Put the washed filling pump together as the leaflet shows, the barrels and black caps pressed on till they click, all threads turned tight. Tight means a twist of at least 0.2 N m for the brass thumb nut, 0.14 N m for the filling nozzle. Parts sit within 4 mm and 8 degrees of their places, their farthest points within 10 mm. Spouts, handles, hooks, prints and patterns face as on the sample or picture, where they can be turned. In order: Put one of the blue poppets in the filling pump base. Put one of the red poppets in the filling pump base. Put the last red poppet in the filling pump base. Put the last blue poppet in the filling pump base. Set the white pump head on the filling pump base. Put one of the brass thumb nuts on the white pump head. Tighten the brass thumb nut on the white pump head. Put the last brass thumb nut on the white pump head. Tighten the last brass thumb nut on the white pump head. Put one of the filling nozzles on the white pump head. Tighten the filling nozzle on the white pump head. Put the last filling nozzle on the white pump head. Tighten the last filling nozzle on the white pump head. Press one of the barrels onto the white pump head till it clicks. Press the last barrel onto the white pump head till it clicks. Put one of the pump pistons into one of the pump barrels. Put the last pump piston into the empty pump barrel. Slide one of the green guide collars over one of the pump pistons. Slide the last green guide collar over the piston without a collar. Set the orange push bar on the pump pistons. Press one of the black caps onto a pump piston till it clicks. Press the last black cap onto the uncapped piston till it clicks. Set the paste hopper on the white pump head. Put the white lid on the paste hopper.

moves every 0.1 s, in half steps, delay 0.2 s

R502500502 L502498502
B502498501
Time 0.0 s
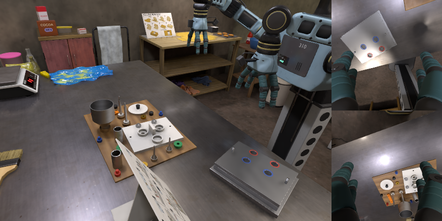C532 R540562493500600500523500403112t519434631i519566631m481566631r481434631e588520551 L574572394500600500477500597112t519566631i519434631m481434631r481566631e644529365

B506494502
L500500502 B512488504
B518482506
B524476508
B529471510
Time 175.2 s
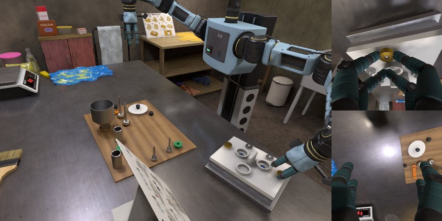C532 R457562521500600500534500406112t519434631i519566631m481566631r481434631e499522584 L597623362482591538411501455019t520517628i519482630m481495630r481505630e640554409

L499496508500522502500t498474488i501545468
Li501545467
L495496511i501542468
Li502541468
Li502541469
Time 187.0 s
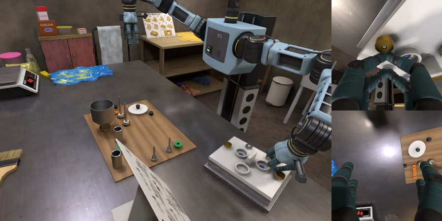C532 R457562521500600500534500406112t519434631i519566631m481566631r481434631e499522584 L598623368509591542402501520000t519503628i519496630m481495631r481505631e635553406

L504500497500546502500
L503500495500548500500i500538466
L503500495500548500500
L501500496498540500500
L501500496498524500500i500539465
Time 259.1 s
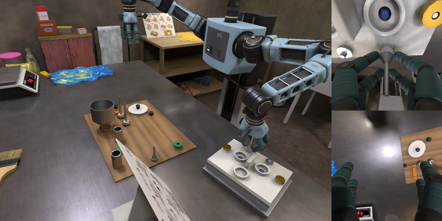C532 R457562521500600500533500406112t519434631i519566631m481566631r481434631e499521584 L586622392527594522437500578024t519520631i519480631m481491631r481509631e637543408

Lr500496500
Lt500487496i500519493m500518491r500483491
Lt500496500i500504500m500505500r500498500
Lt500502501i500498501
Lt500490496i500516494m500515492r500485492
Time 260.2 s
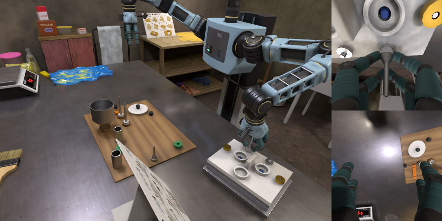C532 R457562521500600500533500406112t519434631i519566631m481566631r481434631e499521584 L586622392528594520442500581017t519516630i519483630m481495630r481504630e637543408

L504498497498546500500
L500498502500498500500
hold
hold
hold
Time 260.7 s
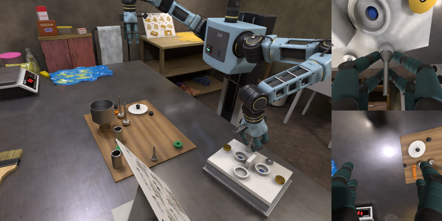C532 R457562521500600500534500406112t519434631i519566631m481566631r481434631e499521584 L587622392531594516454500589017t519516629i519483630m481495630r481504630e636542408

hold
L498498498500510502500
L499498496500520502500
L499498496498528502500t500472485i500543468
L499498496498530500500
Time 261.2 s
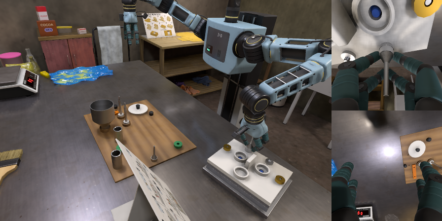C532 R457562521500600500534500406112t519434631i519566631m481566631r481434631e499521584 L587622392531594515457500590017t518516629i519483630m481495630r481504630e636542408

L499498494500532500500
L497498494500530500500
L497498494500526502500
L500500500500498500500
L500500502
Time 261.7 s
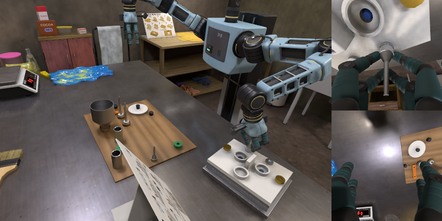C532 R457562521500600500534500406112t519434631i519566631m481566631r481434631e499521584 L588622391534594508478500598017t519516629i519483630m481495630r481504630e636541408

hold
hold
hold
L500500502500500500500
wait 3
Lt500474486i500542469m500537467r500461466
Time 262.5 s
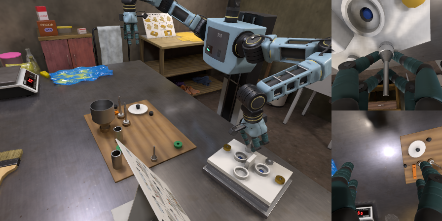C532 R457562521500600500533500406112t519434631i519566631m481566631r481434631e499521584 L588622391534593510472500596016t519516629i519483630m481495630r481504630e636541408

L500500500500498500500t500487495i500523489m500521487r500478487
Lt500501500i500499500m500499500r500501500
L500500500500498502500t500502500i500498500m500496500r500504500
Lt500504500i500496500m500495500r500506500
Lt499508501i500492500m500485500r500516500
L500498502t499510501i500491500m500484500r500517500
Lt499506501i500497500m500487500r500513500
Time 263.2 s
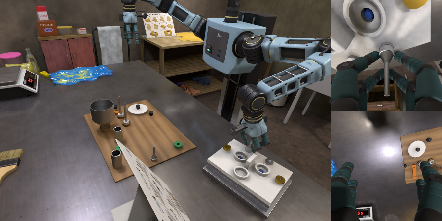C532 R457562521500600500533500406112t519434631i519566631m481566631r481434631e499521584 L588622391534594511471499596024t519520630i519479631m481490631r481509631e636541408

Lt500499500i500501500
Lt500497500e504516499
Le510532501
Lm500500501e510542501
Lm500501500e508540501
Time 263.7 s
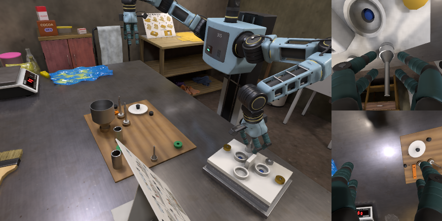C532 R457562521500600500533500406112t519434631i519566631m481566631r481434631e499521584 L588622391534594511471499596033t518525630i519475631m481475631r481524631e637543408

Le510542503
Lt500500501e508540503
hold
hold
hold
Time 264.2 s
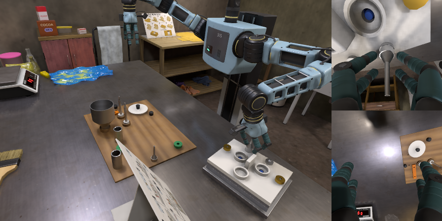C532 R457562521500600500533500406112t519434631i519566631m481566631r481434631e499521584 L588622391533594511471499596033t518524631i519476631m481476631r481525631e640552409

hold
L502478502e502504502
L500456502498502500500e505508503
L486432500498512502500e498502500
Re500498500 L467422498498524502500e482492486
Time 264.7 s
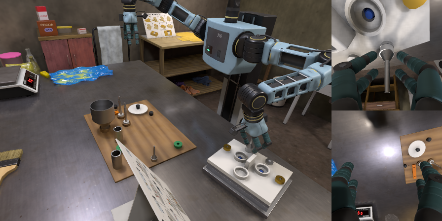C532 R457562521500600500534500406112t519434631i519566631m481566631r481434631e499521584 L588619391534594510472499596032t518524631i519476631m481476631r481525631e640553410

L433430497499536504500
L403450497499542504500
L382472496501542506500
L374490495501540506500
L370504495501536506500
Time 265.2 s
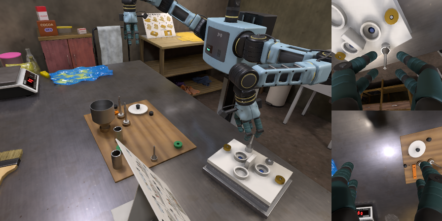C532 R457562521500600500533500406112t519434631i519566631m481566631r481434631e499521584 L569606389532595501499500600032t518524631i519476631m481476631r481525631e630552403

L370510497499534506500t500502499i500497500m500497500r500502500
L370514497499534506500
L370516497499534508500t500502500
L370518495501534508500
L370518495501534508500
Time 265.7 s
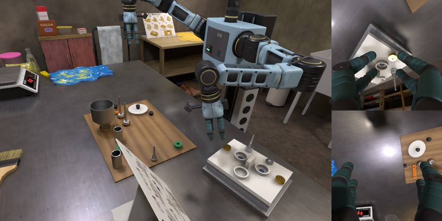C532 R457562521500600500533500406112t519434631i519566631m481566631r481434631e499521584 L543608388528596494523499597037t518526631i519473631m481474631r481526631e604555396

L370518495501534506500
L370518495501534506500e382504520
L372522495501534508500e387508530
L378526494499534508500e390508537
L398534496499532508500
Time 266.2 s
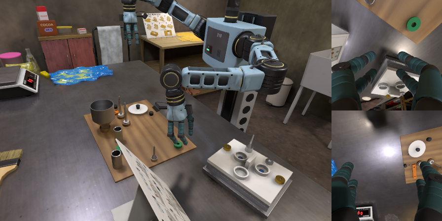C532 R457562521500600500533500406112t519434631i519566631m481566631r481434631e499521584 L511613386522597489549499587038t518527631i519473631m481473631r481526631e578557398

L425540496499528506500
L459530497501518504500
L484516498
L498504500498504502500
hold
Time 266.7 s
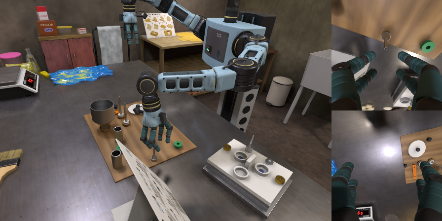C532 R457562521500600500533500406112t519434631i519566631m481566631r481434631e499521584 L498619385518598487562499579038t518527631i519473631m481473631r481526631e564560405

hold
L502516502
L500532502500500502500
L500548502
L500552502
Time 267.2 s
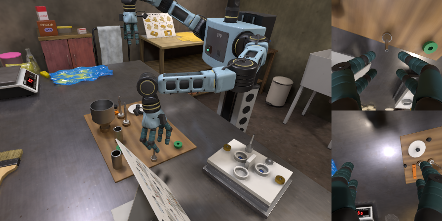C532 R457562521500600500533500406112t519434631i519566631m481566631r481434631e499521584 L498622385517598486562500578038t518527631i519473631m481473631r481526631e564561405

L502556502
L502554502
L502552502
L503546504
L502530502
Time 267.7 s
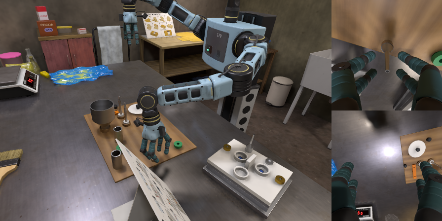C532 R457562521500600500533500406112t519434631i519566631m481566631r481434631e499521584 L498635385516598487562500578038t518527631i519473631m481473631r481526631e563565406

hold
hold
Lt500495500i500504500m500505500r500496500
hold
Lt500495500i500504500r500496500
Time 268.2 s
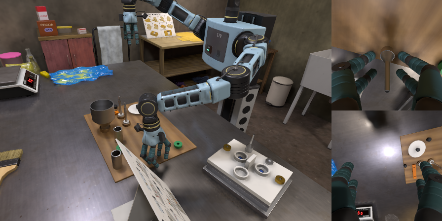C532 R457562521500600500533500406112t519434631i519566631m481566631r481434631e499521584 L498638385516598487562500578034t518524631i519474631m481475631r481525631e563567407

Lt500495500i500504500m500505500r500496500
Lt500495500i500504500r500496500
Lt500495500i500504500m500504500r500496500
Lt500495500i500504500m500504500r500496500
Lt500500499i500499500m500504500r500496500
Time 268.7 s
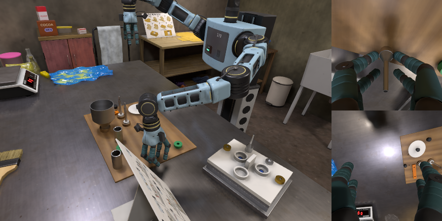C532 R457562521500600500533500406112t519434631i519566631m481566631r481434631e499521584 L498638385516598487562500578023t518518631i519479631m481481631r481520631e563567407

Lt500500499m500504500r500496500
Lm500504500r500496500
Lm500504500r500496500
Lt500501500m500504500r500496500
Lm500504500r500496500
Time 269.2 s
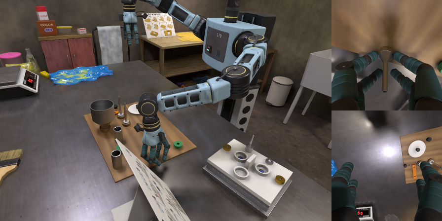C532 R457562521500600500533500406112t519434631i519566631m481566631r481434631e499521584 L498638385516598487562500578024t518518631i519478631m481487631r481513631e563567407

Lm500504500r500496500
Lm500504500r500496500
Lm500499500r500496500
Lr500496500
Lr500496500
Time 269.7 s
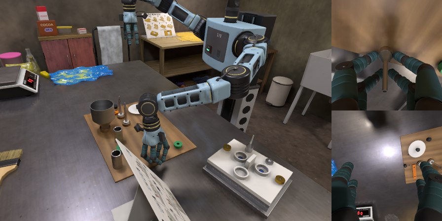C532 R457562521500600500533500406112t519434631i519566631m481566631r481434631e499521584 L498638385516598487562500578025t518519631i519478631m481491631r481508631e563567407

Lt500497499i500506499m500506498r500496498
Lt500491497i500515496m500516494r500488494
Lt500496500i500501500m500504500r500499500
Lt500502501i500498500m500503501
Lt500499500i500504499m500503499r500498499
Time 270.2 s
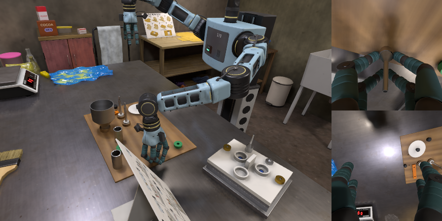C532 R457562521500600500533500406112t519434631i519566631m481566631r481434631e499521584 L498638385516598487562500578021t518517631i519480631m481492631r481505631e563567407

Lt500493497i500516495m500512494r500488494
Lt500486494i500524491m500520488r500480488
Lt500485494i500524490m500521487r500478487
Lt500485494m500521487
L503492504
L502486502
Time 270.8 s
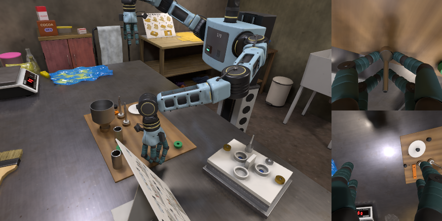C532 R457562521500600500533500406112t519434631i519566631m481566631r481434631e499521584 L498638385516598487562500578019t518517630i519482631m481494630r481505630e563567407

L502478502
L502474502
hold
L502488502
hold
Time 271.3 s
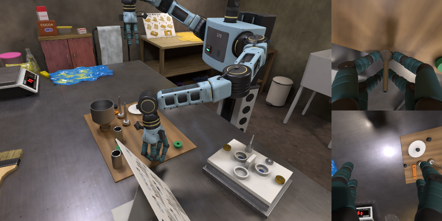C532 R457562521500600500533500406112t519434631i519566631m481566631r481434631e499521584 L498635385516598487562501578019t518517630i519482631m481494630r481505630e563566406

hold
hold
L526488500500494500500
L554476499500486500500
L588464494500476502500
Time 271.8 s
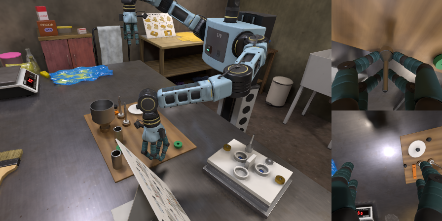C532 R457562521500600500533500406112t519434631i519566631m481566631r481434631e499521584 L499634385516598487562500579019t518517630i519482631m481494630r481505630e564565405

L610458493500470502500
L622456491500468500500
L626456493502466498500
L626456493502466498500
L626456493502466498500
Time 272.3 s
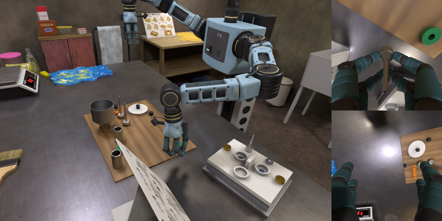C532 R457562521500600500533500406112t519434631i519566631m481566631r481434631e499521584 L521625383517598490544502590019t518517630i519482631m481494630r481505630e588561397

L628456493500466498500
L628456493502466498500
L626456493502466498500
L626456493502466498500
L626456493500466498500
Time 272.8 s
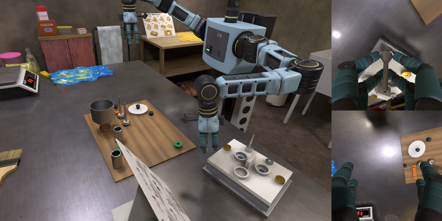C532 R457562521500600500533500406112t519434631i519566631m481566631r481434631e499521584 L549616381520598495520501598019t518517630i519482631m481494630r481505630e614555397

L626456493500466500500e605484544
L628460495500464500500e600488553
L630466494502462498500
L630476494502460498500
L626490495502458498500
